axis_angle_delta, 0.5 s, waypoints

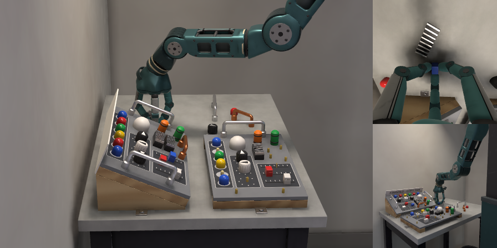R 575 60 879, 0 0 -100, -100 3 0, 16, tips 0 -16 152, 15 8 152, -13 8 152. Base. Camera -84 1463 1546, 34 -85 -40, -93 -38 1

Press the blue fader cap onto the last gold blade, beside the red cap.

position: -3.2 1.2 3.4; rotation: 0.01 -0.01 -1.00 2.9; gripper: 0.0; thumb: 0.0 1.0 -0.5; index: -1.1 -0.6 -0.6; middle: 1.2 -0.7 -0.6
base: 0.0 0.0 0.0
